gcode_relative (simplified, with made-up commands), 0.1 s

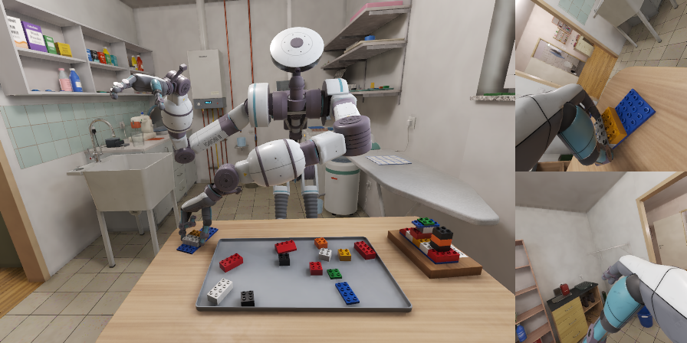R 567 -547 495, 82 20 -54, 45 -80 39, 119, tips 21 -14 152, 30 130 154, 6 130 155. L 675 -387 27, 41 -15 -90, 29 96 -3, 40, tips 21 -13 153, 22 -90 154, 9 -56 78. Camera 1380 -53 482, -95 -12 -29, -11 99 -5

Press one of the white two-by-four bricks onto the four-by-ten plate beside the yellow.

T2 G91 G1 X0.0 Y0.0 Z0.0 A0.0 B0.0 C0.0 S24.6
